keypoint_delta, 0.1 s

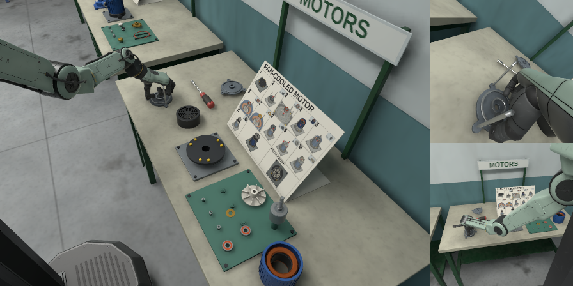R -248 823 1081, 0 100 0, 92 0 39, 29, tips 22 23 129, 22 90 130, 8 53 90, -13 48 80. Base. Camera 835, 0 72 69, 100 0 0

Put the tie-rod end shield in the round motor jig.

R500505500496500499504500502t500500500i500500500m500500500r500500500 B500500500
